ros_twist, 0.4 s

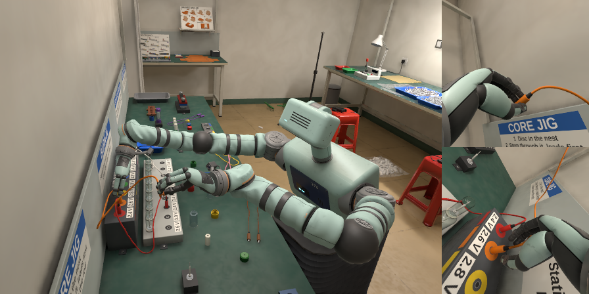R 786 -251 160, 30 2 -96, 41 90 15, 27, tips 13 20 104, 20 59 105, 6 59 105. L 742 68 352, 90 -23 -38, -44 -33 -83, 7, tips 12 -29 104, 19 -49 105, 5 -50 105. Base. Camera 923 608 747, -46 -76 -45, -87 50 5

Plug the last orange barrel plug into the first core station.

right_twist: {linear: {x: -0.029, y: 0.000, z: 0.117}, angular: {x: 0.01, y: 0.01, z: -0.01}}
right_gripper: {position: 0.028}
right_thumb: {thumb_x: 0.000, thumb_y: -0.004, thumb_z: 0.000}
right_index: {index_x: 0.000, index_y: 0.000, index_z: 0.000}
right_middle: {middle_x: 0.000, middle_y: 0.000, middle_z: 0.000}
left_twist: {linear: {x: 0.000, y: 0.000, z: 0.000}, angular: {x: 0.00, y: 0.00, z: 0.00}}
left_gripper: {position: 0.000}
left_thumb: {thumb_x: 0.000, thumb_y: 0.000, thumb_z: 0.000}
left_index: {index_x: 0.000, index_y: 0.000, index_z: 0.000}
left_middle: {middle_x: 0.000, middle_y: 0.000, middle_z: 0.000}
cmd_vel: {linear: {x: 0.000, y: 0.000}, angular: {z: 0.000}}
